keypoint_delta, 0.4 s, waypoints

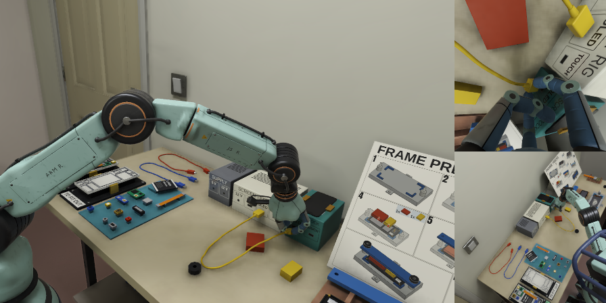R 203 512 724, 23 93 30, 63 -38 68, 24, tips 0 28 102, 16 5 142, -15 5 142. Base. Camera 565, 2 37 93, 100 -6 0

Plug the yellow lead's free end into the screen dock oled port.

R504504506517492520498500499t500500500i487500494m512499495 B500500500
